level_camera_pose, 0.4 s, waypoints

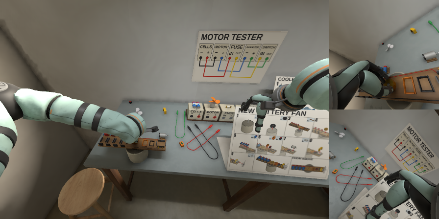R 285 280 290, 0 100 0, 7 0 100, 81, tips 13 -10 103, 18 89 104, 3 90 105. L -139 443 332, 1 100 1, 49 0 -87, 18, tips 13 -24 105, 18 -55 105, 3 -54 105. Base. Camera 1396, -1 64 77, 100 1 0
R571570322500600500507500600081t500500500i500500500m500500500 L465611333501600501549500413018t500500500i500500500m500500500 B500500500

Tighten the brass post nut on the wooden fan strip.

L465614332500600499495499400018i500499500m500500501
